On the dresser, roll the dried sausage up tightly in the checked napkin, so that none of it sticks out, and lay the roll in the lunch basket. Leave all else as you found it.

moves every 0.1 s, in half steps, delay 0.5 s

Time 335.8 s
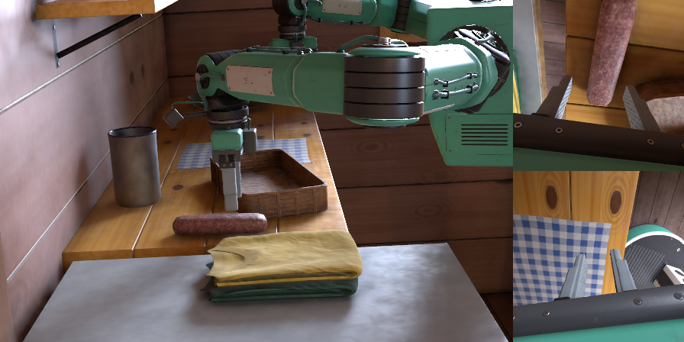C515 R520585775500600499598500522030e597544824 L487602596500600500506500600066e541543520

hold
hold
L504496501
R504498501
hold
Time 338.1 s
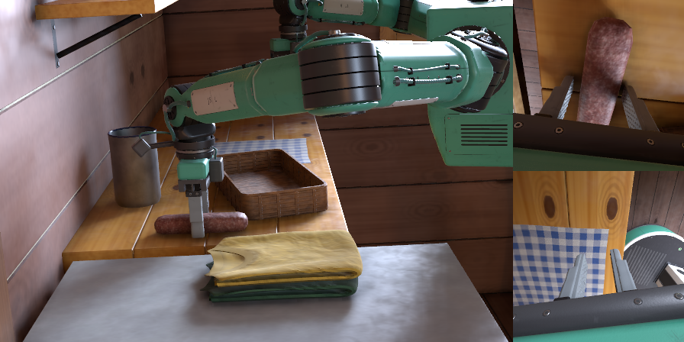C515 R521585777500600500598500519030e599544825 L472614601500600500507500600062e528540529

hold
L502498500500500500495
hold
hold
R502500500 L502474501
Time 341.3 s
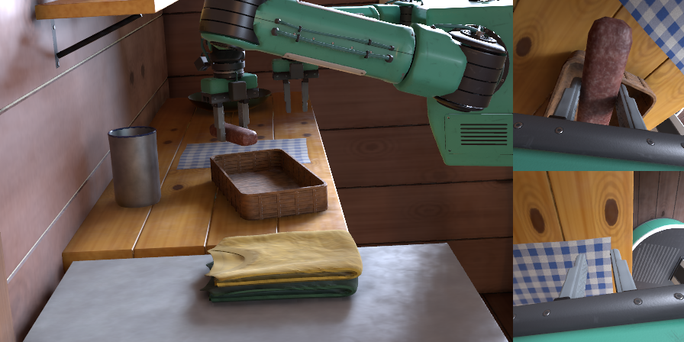C515 R521599777500600500600500505030e600548825 L485594693500600500588500547042e492524599

R501506498500502500500 L511498569500530502500
R501506498500504500500 L508496548502526500500
R501504498 L506502540502520500500e511510545
R501504496 L507512544500512502500
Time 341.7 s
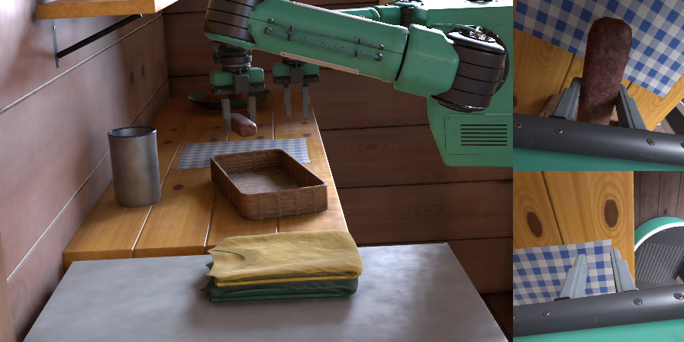C515 R521601777500600500600500502030e601549825 L489594716500600500597500523042e492526622

R501506498500502500500 L509534553
R502506500 L510556557500502500500
R500504498500502500500 L507562544
L504554526e511536534
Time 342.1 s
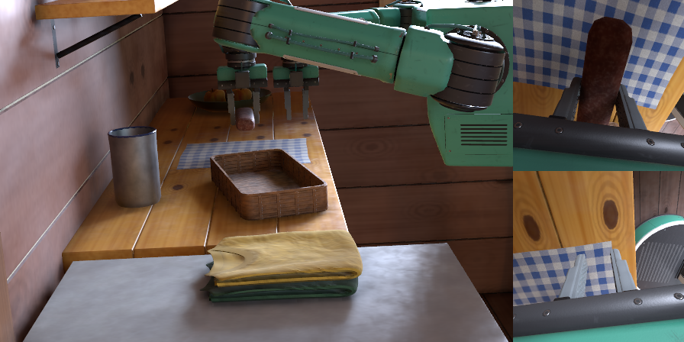C515 R521603777500600500600500500030e601549825 L491594731501600500600499501042e495530637

R501500496 L503544512e507526521
R503500497 L501534504
R502500500500502500500 L501516498
R501498498
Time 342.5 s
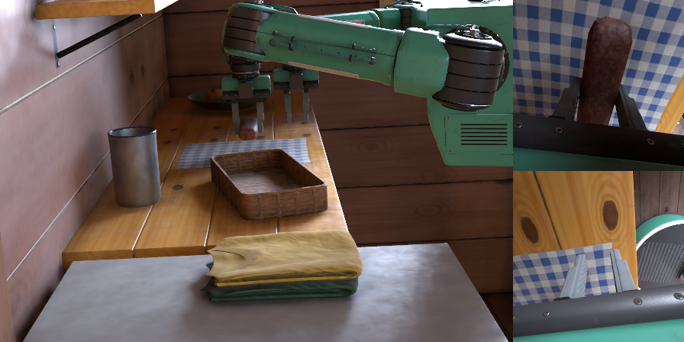C515 R521605778500600500600500499030e601550825 L493604743500600499600500497042e499535650

L501496498
hold
hold
hold
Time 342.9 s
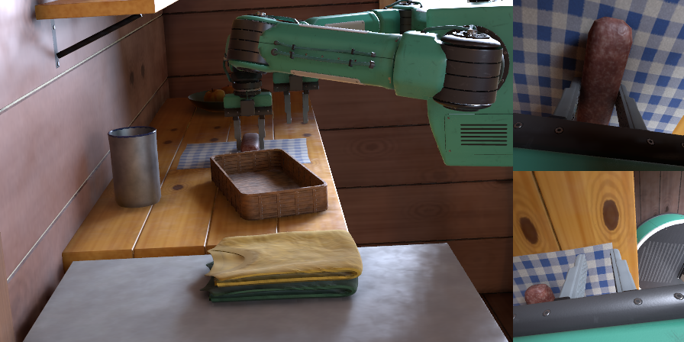C515 R521605777500600500600500498030e601550825 L493613746500600500600500497042e500541655

L501498496
hold
R501496496
hold
R501498498
hold
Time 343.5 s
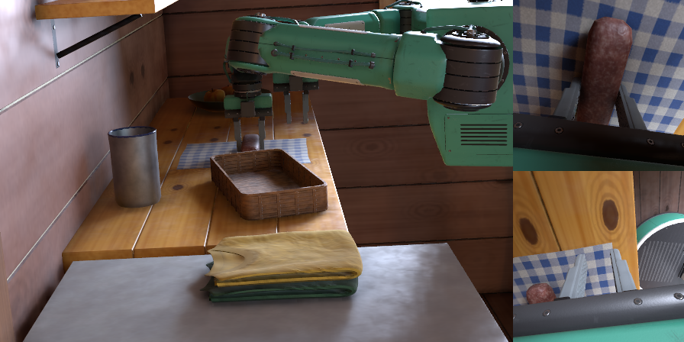C515 R521605777500600500600500497030e601550825 L493614746500600500600500497042e500542655

L503498497500500500514
hold
hold
hold
R501498496 L501488496
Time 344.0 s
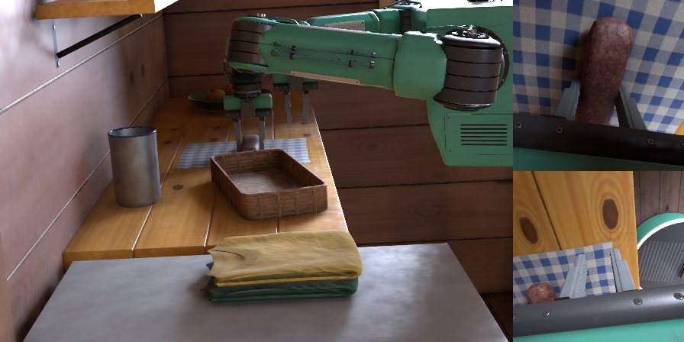C515 R521605777500600500600500497030e600550825 L493614746500600500600500497042e500542654

R500500494 L500472492
R499500490 L501456479
R501500487 L501448463
R500502485 L516456450500500500492e486464454
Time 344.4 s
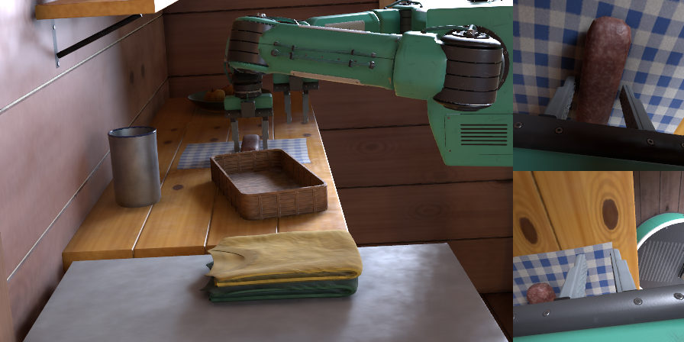C515 R521605777500600500600500497030e600550825 L493614746500600500600500497056e500542654

R499506482 L544480446e486470452
R501508481 L565496446500500500486e487482456
R500510484 L571500445e489484457
R501512487 L571500447500500500493
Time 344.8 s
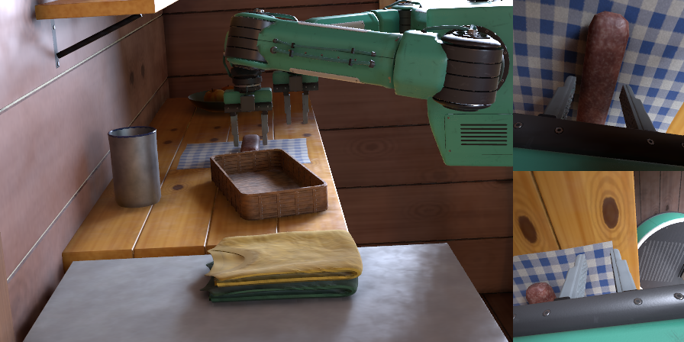C515 R521606776500600500600500497030e600550825 L493609744500600500600500497056e499539652

R501512489 L571500447
R500510492 L562506453500500498496
R500510494 L550520461
R501508498 L533534475e497508497
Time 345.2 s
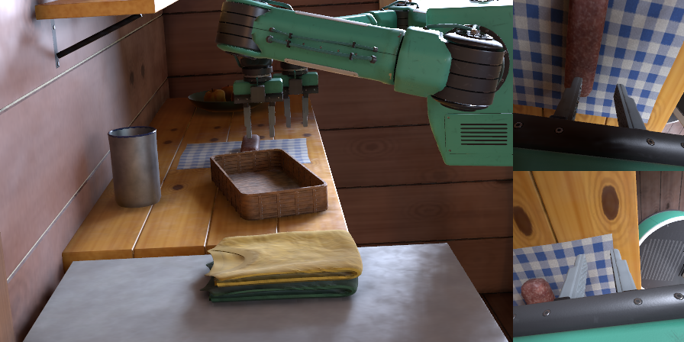C515 R521607773500600500600500497030e598551825 L501603733500600500600500497041e496532641

R502506500 L514538488e497516503
R500502500 L503528497e497518505
R500500498 L501514498500500500500
hold
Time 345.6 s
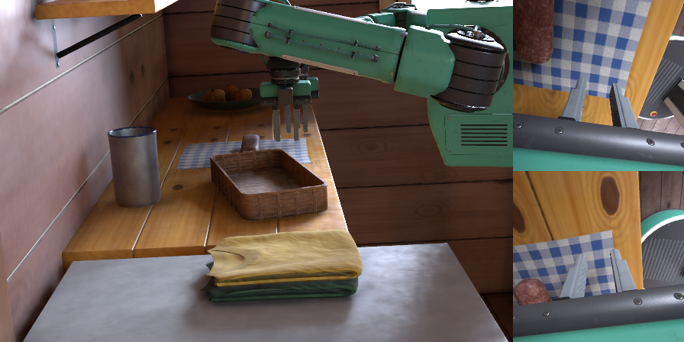C515 R520610771500600500600500497030e596552824 L516604722500600500600500497030e494529633

hold
L501498498
R501500498 L503500495
R499502496 L508502492
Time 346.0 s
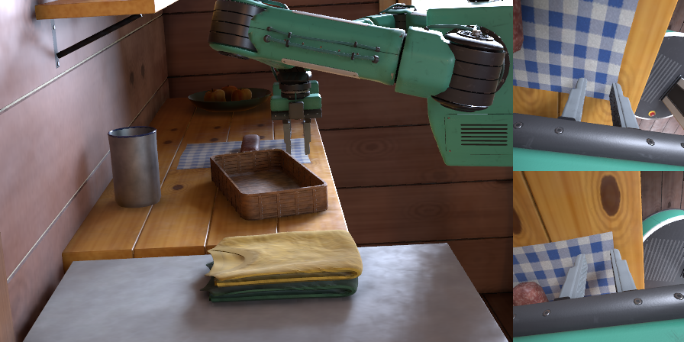C515 R520612771500600500600500497030e596553824 L520611719500600500600500497030e493532633

R499506496 L510508491
R499512496 L505514495
R501514498 L501514498
R501510498 L501508498
R500504498500500500493 L500506498500500498490
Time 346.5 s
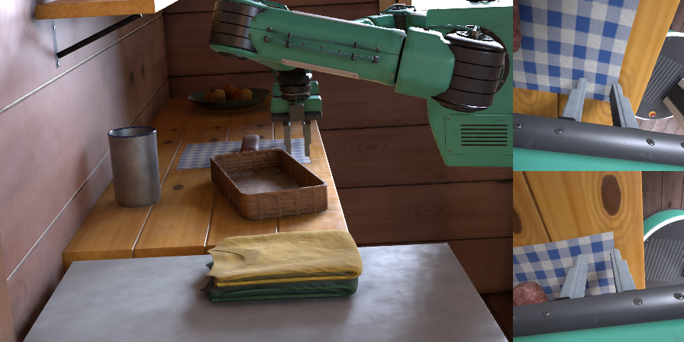C515 R520612771500600500600500497030e596553824 L520612718500600500600500497030e493532633

R494502500 L495506497500500498490
R491502498500500500490 L491506498500500500490
R489504499500500500490 L489506497500500500490
R489504499500500500491 L489504497500500500492
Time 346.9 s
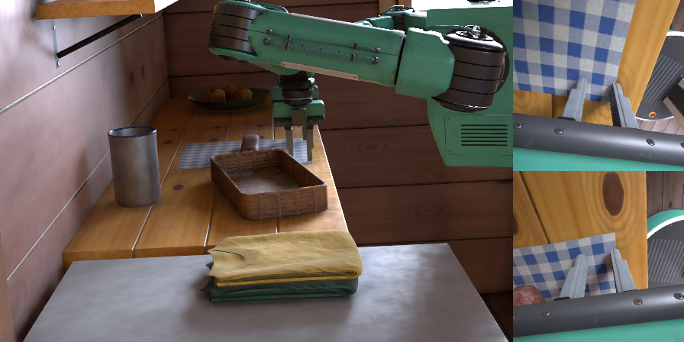C515 R520615771500600500600500497030e596554824 L521614718500600500600500497030e493533633

R491504498500500500493 L489504497500500500495
R493504498500500500495 L491506498
R494504500 L493506498
R496504499 L495506497
